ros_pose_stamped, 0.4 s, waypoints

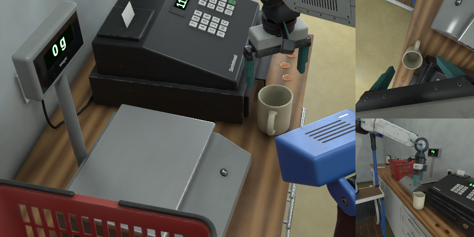R 694 390 183, -1 0 -100, -54 84 0, 110. Camera -257 296 973, 68 23 -69, 26 -96 -7
pose: {position: {x: 0.6945, y: 0.3902, z: 0.1827}, orientation: {x: 0.282, y: -0.959, z: 0.001, w: 0.003}}
gripper: {position: 0.1100}

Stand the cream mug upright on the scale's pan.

pose: {position: {x: 0.7208, y: 0.3891, z: 0.1195}, orientation: {x: 0.310, y: -0.951, z: -0.001, w: -0.002}}
